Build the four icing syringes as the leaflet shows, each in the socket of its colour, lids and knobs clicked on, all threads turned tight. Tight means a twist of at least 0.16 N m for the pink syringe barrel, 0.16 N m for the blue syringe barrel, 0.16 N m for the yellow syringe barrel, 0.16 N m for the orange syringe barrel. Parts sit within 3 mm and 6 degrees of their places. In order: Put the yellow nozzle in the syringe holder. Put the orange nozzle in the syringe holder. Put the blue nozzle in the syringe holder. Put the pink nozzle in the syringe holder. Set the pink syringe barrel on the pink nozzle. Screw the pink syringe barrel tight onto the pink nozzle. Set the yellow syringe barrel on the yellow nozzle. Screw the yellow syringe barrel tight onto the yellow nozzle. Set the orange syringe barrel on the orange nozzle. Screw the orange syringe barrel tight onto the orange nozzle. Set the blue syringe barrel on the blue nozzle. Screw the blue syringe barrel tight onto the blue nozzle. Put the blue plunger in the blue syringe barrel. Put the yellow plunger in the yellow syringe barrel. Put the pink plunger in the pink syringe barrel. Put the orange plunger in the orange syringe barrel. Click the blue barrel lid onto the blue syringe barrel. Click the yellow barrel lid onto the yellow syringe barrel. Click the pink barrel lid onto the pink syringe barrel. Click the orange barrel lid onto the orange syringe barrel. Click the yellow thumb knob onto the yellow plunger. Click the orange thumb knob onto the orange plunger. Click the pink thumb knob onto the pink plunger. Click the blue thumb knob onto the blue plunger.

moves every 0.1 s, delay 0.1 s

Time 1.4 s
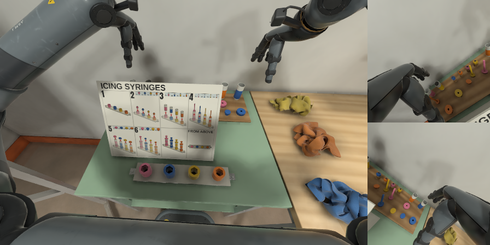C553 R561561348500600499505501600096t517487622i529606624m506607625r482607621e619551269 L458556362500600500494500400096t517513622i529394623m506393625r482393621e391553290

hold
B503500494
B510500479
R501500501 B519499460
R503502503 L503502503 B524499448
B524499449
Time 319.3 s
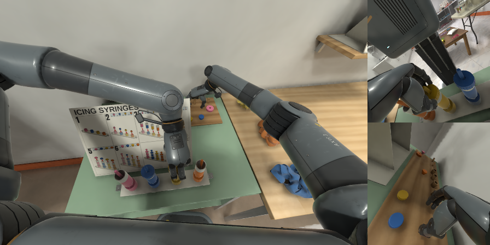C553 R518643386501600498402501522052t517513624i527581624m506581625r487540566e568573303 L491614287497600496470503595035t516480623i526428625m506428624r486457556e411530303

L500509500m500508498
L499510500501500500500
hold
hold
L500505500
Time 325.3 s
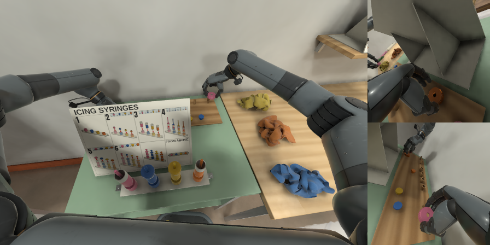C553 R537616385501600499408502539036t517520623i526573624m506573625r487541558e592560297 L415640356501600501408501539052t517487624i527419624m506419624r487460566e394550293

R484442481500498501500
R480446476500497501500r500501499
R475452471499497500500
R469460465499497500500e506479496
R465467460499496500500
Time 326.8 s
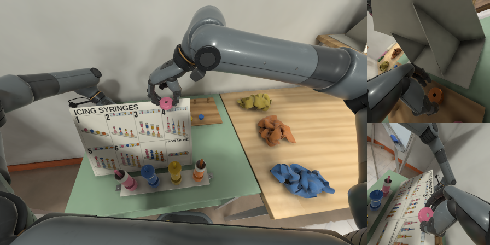C553 R479579320502600499402502518036t517520624i526572624m506573624r486542556e589543299 L415640356501600501408501539052t517487624i527419624m506419624r487460566e394550293

R460505452500495500500e471497514
R460508453500495500500
R460512453500495501500
R461517454500496501500
R465525458500496501500
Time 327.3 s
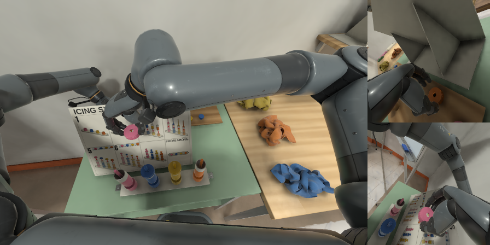C553 R459583297502600499401502511036t517520624i526572624m506573624r486542556e570542307 L415640356501600501408501539052t517487624i527419624m506419624r487460566e394549293

R470532464500497501500
R479536476500498501500
R489535487
R496527495500499500500
R499518498
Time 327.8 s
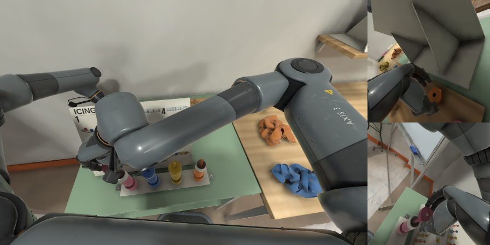C553 R447601283502600500400502506036t517520624i526572624m506573624r486542556e557550309 L415640356501600501408501539052t517487624i527419624m506419624r487460566e394550293

R500511500
R500506500
hold
hold
R501500501
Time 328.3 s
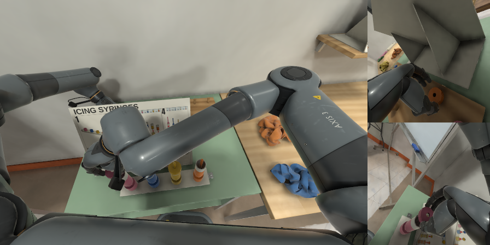C553 R447605283502600500400502506036t517520624i526572624m506573624r486542556e557552309 L415640356501600501408501539052t517487624i527419624m506419624r487460566e394550293

hold
R500500500
hold
R501500500
R502501500499500499500
R503504500
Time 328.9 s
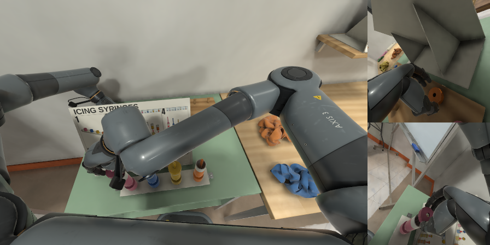C553 R448605283503600499400503506036t517520624i526572624m506573624r486542556e557553309 L415640356501600501408501539052t517487624i527419624m506419624r487460566e394550293

R501506500
R500506500
R500504500
hold
hold
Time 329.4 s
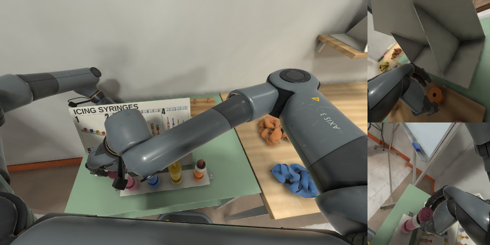C553 R448608283503600499400503506036t517520624i526572624m506573624r486542556e558554309 L415640356501600501408501539052t517487624i527419624m506419624r487460566e394550293

hold
R498505500500500495500
R496510500500500490500
R496511500500500490500
R498508500500500493500
R501505500
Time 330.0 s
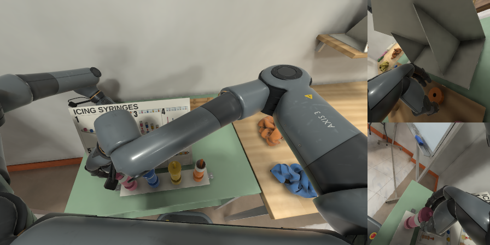C553 R447612283515599499401515506036t517520624i526572624m506573624r486542556e550551309 L415640356501600501408501539052t517487624i527419624m506419624r487460566e394550293

R503503500
R503502500
R502503500500500501500
R502505500500500505500
R502506500500500510500
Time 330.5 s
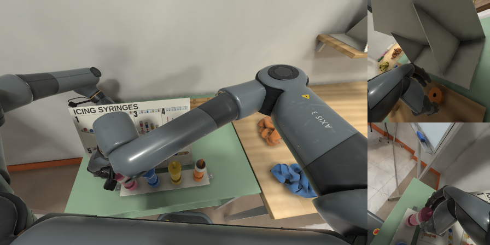C553 R448614283513599499401513506036t517520624i526572624m506573624r486542556e553553309 L415640356501600501408501539052t517487624i527419624m506419624r487460566e394550293

R502508500500500510500e517513499
R501509500500500507500e509512498
R500509499e504511498
R500511500e501507499
R500510500
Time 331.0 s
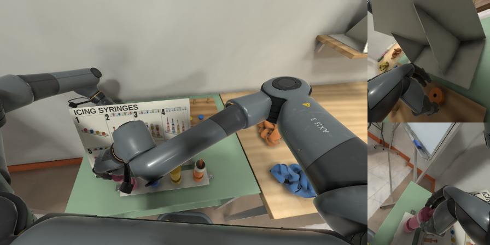C553 R447617283502600499400502506036t517520624i526572624m506572624r486542556e557559308 L415640356501600501408500539052t517487624i527419624m506419624r487460566e393550293

Rm500492499
hold
hold
R501500500t502515497i500494499m500493499 L500503500
R500496500t501505500i500498500m500498500 L499507500
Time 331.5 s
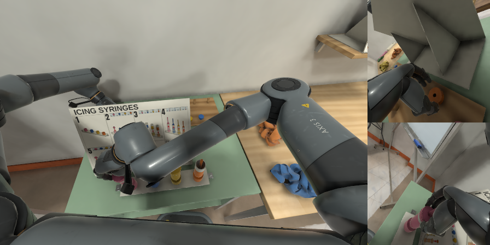C553 R448617283502600499400502506036t517520624i526572624m506572624r486542556e557559308 L415640356501600501408501539052t517487624i527419624m506419624r487460566e394550293

R500496501t500499500i500500499m500500499 L500510500
R500496500t500499500i500501500m500501500 L500510500
R501493500t500499500i500502500m500502500 L500508499
R501486500t500498500i500502500m500502500 L501505500500499500500t500497500i500503500m500503500
R502474501500499500500t500496500i500504500m500505500r500499502 L501504500t500495500i500505500m500505500
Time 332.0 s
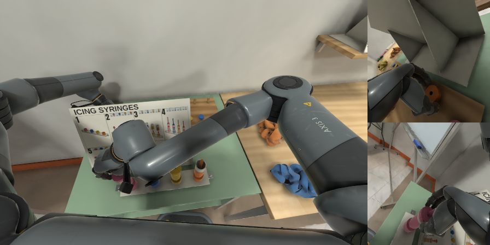C553 R448613283503600499400503506042t517517624i526575624m506575624r486542556e558556308 L415645356501600501408501538051t517487624i527420625m506420624r487460566e395553294

R505465502500497500500t500497500m500504500r500499505 Lt500495500
R514461508500493500500r500499505 L500501500500501500500t500496500i500505500m500505500
R525463515500489500500i500502501r500499506 Lt500496500i500505500m500505500
R537472523500485500500r500499505 Lt500496500i500505500m500505500
R546484528499483500500r500499504 Lt500499500i500500501m500499500
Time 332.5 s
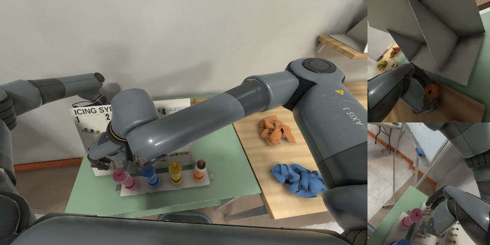C553 R456596288502600499400502493049t517514624i526579625m506579624r487541563e570545307 L415646356501600501408501539039t517482624i526426625m506427625r487460566e395554294

R551493531499485500500 Lt500492499i500502500m500502499r500500499
R552497532500488500500r500500501 Lt501484497i500506499m500506498r500500497
R554499533500492499500 Lt502480495i499510497m500509497
R555500533500496499500 L500499499t502482496r500500497
R555500534499501499500e539499473 L500494499t502481496i499512498m500511498r500500497
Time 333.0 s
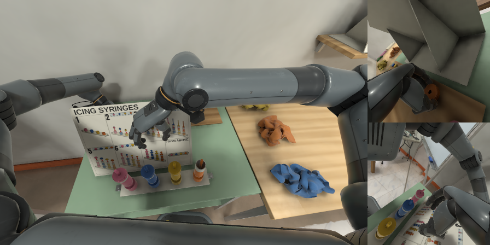C553 R487593306501600499404501471049t517514624i526579625m506579624r487540566e595548296 L415646356501600501408501539035t517479623i526427624m506427624r487460563e395553294

R555500534499505499500e535496472 L500486499r500500497
R554500532500509499500e532496470 L500475500r500500497e496482495
R553500532500513499500e529494469 L501463499500499500500i499510498m500509497r500500497
R551499531500517499500 L503451498
R549499529500520499500 L504443497499498500500e489473484
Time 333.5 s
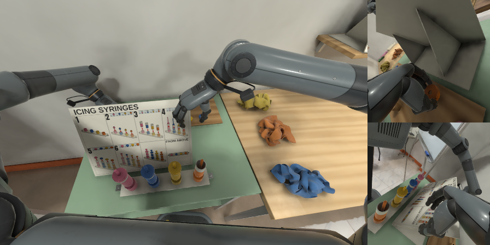C553 R513591322501600498401501486049t517514624i526579625m506579624r487540566e612544280 L415631355501600501408501538035t517480623i526428625m506429625r487460559e391543289

R546499527500523500500 L506438496499497500500t502480495r500499499e491469483
R543500525500524500500 L508438494500496500500e491471481
R537500522500522499500 L512440492500495500500
R529499518500519499500 L516441489499493500500r500499499
R520499513500514500500 L522445486499491499500
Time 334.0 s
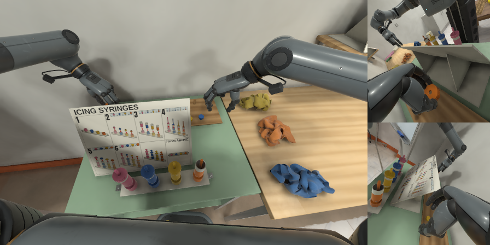C553 R537592336501600498405501531049t517514624i526579625m506579624r487540566e619540266 L421596351500600501405500530035t517479623i526428625m506429624r487459557e385530278

R513499508501509500500 L527450482500489499500
L535458477500488500500
R502500500500501499500 L542467473499489500500
L547479470499490499500e495491479
R500500501500500500500 L550490468500491499500
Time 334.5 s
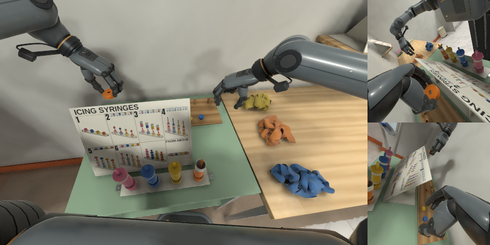C553 R541592338501600498408502539049t517514624i526579625m506579624r487540566e620540264 L441576338500600500400500510035t517479623i526428625m506429624r487458557e381524264

L552499466500494499500
L553506465
L553509466499502499500
R500500500 L553510467499506499500
L552511467500509499500e512492521
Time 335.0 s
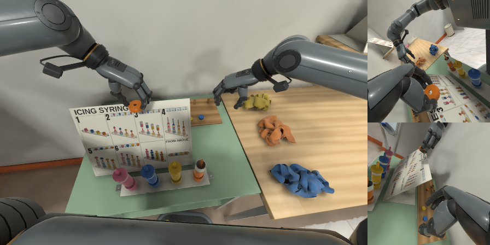C553 R541592339501600498408501539049t517514624i526579625m506579624r487540566e620540264 L467578321500600500400500507035t517479623i526428625m506429624r487458557e382522265

L551511468500512499500e516490527
L550511468500515499500e522491534
L548513469500518499500
L547515470500520499500
L545517472500522500500
